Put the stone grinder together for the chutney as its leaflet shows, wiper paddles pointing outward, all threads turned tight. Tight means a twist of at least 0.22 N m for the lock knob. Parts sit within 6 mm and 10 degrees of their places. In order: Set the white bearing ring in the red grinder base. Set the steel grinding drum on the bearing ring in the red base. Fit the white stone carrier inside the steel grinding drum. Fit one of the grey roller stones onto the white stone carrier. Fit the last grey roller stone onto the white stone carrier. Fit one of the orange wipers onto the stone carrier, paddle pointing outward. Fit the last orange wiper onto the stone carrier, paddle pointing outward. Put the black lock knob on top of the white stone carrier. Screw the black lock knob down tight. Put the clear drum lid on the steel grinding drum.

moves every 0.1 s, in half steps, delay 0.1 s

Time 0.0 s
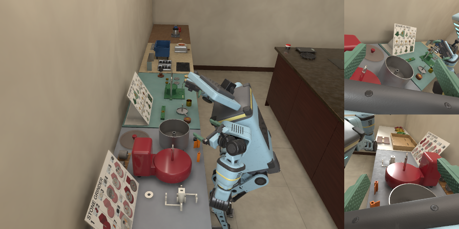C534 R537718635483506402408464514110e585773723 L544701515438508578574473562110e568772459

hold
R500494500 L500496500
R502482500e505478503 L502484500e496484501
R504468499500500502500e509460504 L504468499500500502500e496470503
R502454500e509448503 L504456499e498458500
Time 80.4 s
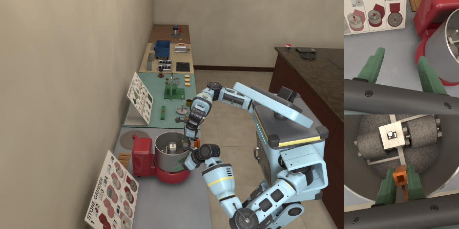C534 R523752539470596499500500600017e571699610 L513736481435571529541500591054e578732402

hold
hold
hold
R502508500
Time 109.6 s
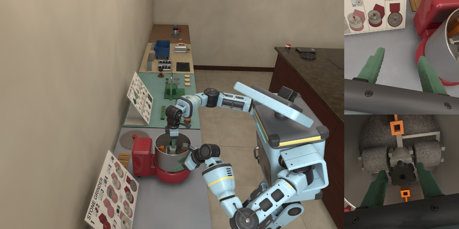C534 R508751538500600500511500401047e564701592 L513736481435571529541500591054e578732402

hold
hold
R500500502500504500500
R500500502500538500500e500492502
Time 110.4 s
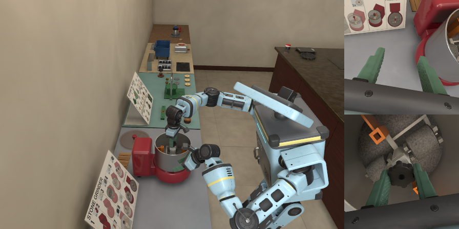C534 R508751538499600500454500411037e565700592 L513736480435571529541500591054e578732402

R500500502499606496500
R500500502499606496500
R500500502501606496500
R500500502502606498500
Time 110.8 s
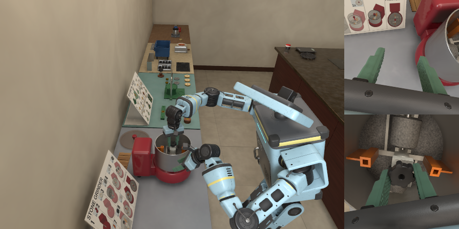C534 R508751538500600499404500472037e565699592 L513736481435571529541500591054e578732402

R500500502501606496500e502490500
R500500502499604496500
R500500502499606496500
R500500502499606496500
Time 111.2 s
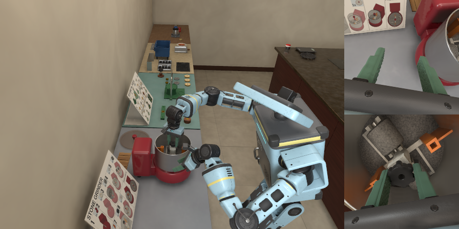C534 R508751538499600500414499550037e565698592 L513736480435571529541500591054e578732402

R500500502499604496500
R500500502499604494500
R500500502499606494500
R500500502497606496500
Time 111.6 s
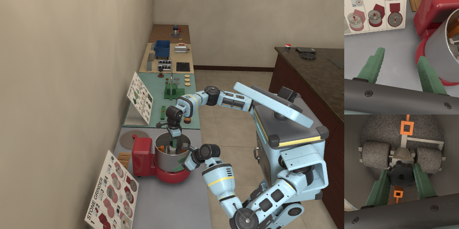C534 R508751538500600501476499597037e565697592 L513736480435571529541500591054e578732402

R500500502497606496500
R500500502497604496500
R500500502500604498500
R500500502499606496500e502488498
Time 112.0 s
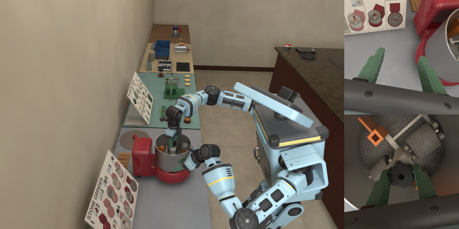C534 R508751538500600500554500584037e565697591 L513736480435571529541500591054e578732402

R500500502499606496500
R500500502500606498500
R500500502499604496500
R500500502499604496500
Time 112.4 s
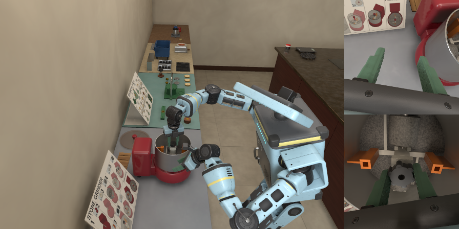C534 R508751538499600500598501519037e565694591 L513736481435571529541500591054e578732402

R500500502499602496500
R500500502499570496500
R500500502499528496500
hold
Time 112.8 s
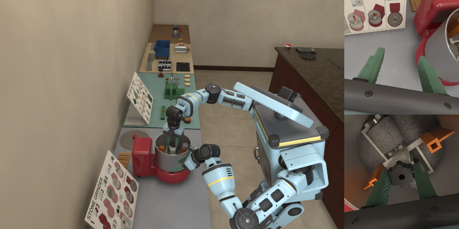C534 R508751538499600500592501460037e565693591 L513736480435571529541500591054e578732402

hold
R500500502500500498511
hold
hold
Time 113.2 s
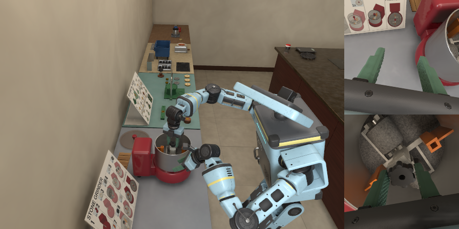C534 R508751538499600500591501459047e565693591 L513736481435571529541500591054e578732402

R502500500500498498500
R502500500500482498500
R500500500500442500500
R500500500500408502500
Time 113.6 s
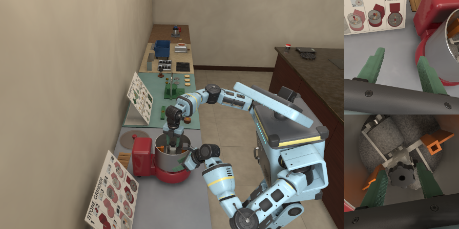C534 R508751538501600500595499470048e565694591 L513736481435571529541500591054e578732402

R500500498498396502500
R500502500498396502500
R500500500500396502500
R500500500500394502500
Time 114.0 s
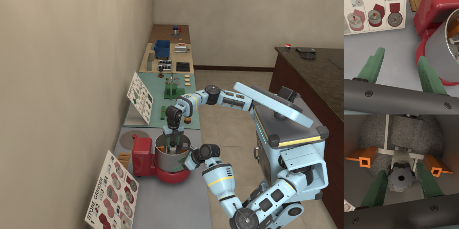C534 R508751538501600499589500546048e565696592 L513736481435571529541500591054e578732402

R500500500500394502500
R500500500501396504500
R500500500498396502500e500498502
R500500500498396502500
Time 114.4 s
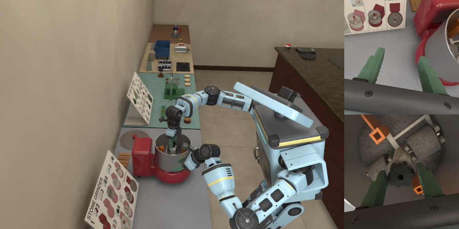C534 R508751538500600500528500596048e565697591 L513736481435571529541500591054e578732402

R500500500500394502500
R500500500500394502500
R500500500500396502500
R500500500500396502500
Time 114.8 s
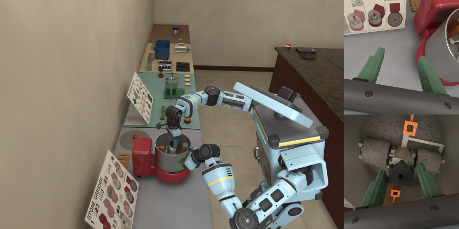C534 R508751538500600500450500587048e565697592 L513736481435571529541500591054e578732402

R500500500498396502500
R500500500498394502500
R500500500500396502500
R500500500500396502500
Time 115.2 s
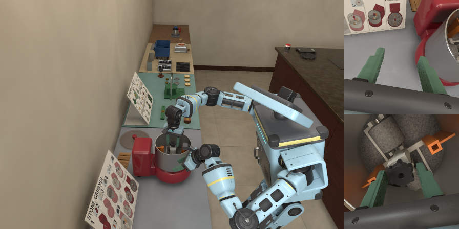C534 R508751538500600500403500524048e565699592 L513736481435571529541500591054e578732402

R500500500500394502500
R500500500500396502500
R500500500500396502500e502498498
R500500500500396502500
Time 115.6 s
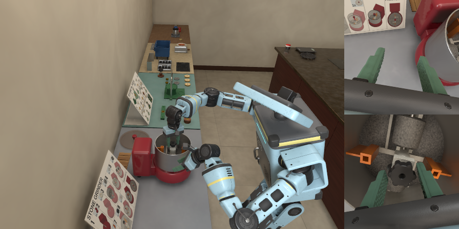C534 R508751538500600500415500447048e564700592 L513736481435571529541500591054e578732402

R500500500500396502500
R500504500500394500500
R498500500500394502500
R500500500500412502500
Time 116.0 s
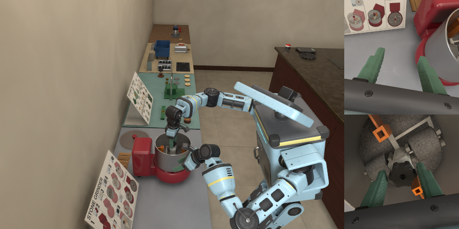C534 R508751538500600500480500402048e565700592 L513736481435571529541500591054e578732402

R500500500500454500500
hold
hold
R500500500500500500472
